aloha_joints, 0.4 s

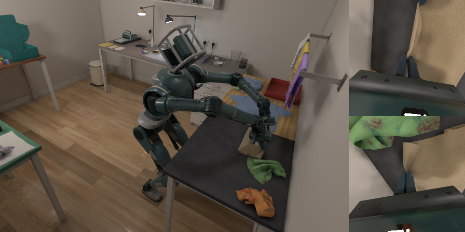R joints 107 -1 -131 63 -70 39 148, 630 35 799, 42 21 -88, -90 1 -43, 2. L joints 87 37 -94 79 81 -58 -48, 629 169 798, 41 -21 -89, -91 0 -42, 7. Torso joints 250. Base. Camera 576 -1010 1592, -39 73 -57, 86 50 6
[1.527, 0.648, -1.637, 1.385, 1.412, -1.009, -0.836, 0.06, 1.864, -0.020, -2.284, 1.102, -1.220, 0.685, 2.579, 0.02, 0.250, 0.000, 0.000, 0.000]

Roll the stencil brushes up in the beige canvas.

[1.525, 0.645, -1.634, 1.378, 1.418, -1.008, -0.851, 0.18, 1.858, -0.031, -2.285, 1.083, -1.215, 0.699, 2.579, 0.18, 0.250, 0.000, 0.000, 0.000]
